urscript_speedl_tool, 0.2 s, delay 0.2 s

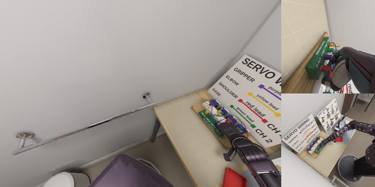R 454 563 204, 56 76 33, -37 -13 92, 4, tips 13 27 90, 15 49 92, 6 38 53, -8 36 47, -18 35 43. Base. Camera 1431, 0 78 63, 100 0 0

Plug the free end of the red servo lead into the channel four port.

speedl(in_tool([0.014, 0.001, 0.012, 0.08, 0.00, -0.04]), a=5)
rq_move(255)
set_thumb([0.000, 0.000, 0.000])
set_index([0.000, 0.000, 0.000])
set_middle([0.000, 0.000, 0.000])
set_ring([0.000, 0.000, 0.000])
set_little([0.000, 0.000, 0.000])
set_base([0.000, 0.000, 0.00])
